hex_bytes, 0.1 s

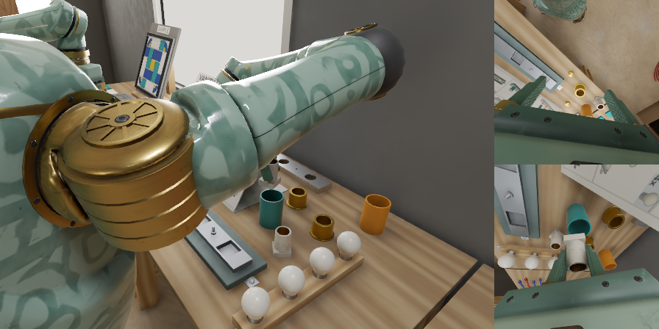R 61 345 611, 36 92 -16, 42 -1 91, 33. L -392 270 747, 0 100 0, -93 0 38, 110. Base. Camera 1298, 1 48 88, 100 -2 0

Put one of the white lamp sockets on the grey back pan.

9087337968468028A8FFF800800800800800800000800800800
